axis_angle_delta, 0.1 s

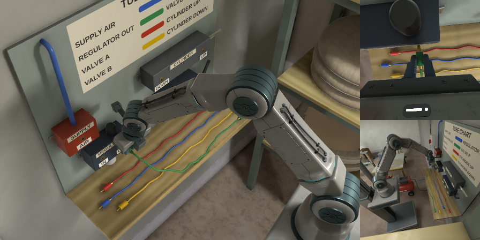R 664 130 135, 32 -4 -95, -14 -99 0, 14. Base. Camera 51 673 1179, 40 -53 -75, -81 -59 -1

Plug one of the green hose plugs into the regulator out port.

position: 0.9 -0.2 0.0; rotation: -0.20 -0.98 0.07 0.3; gripper: 0.0
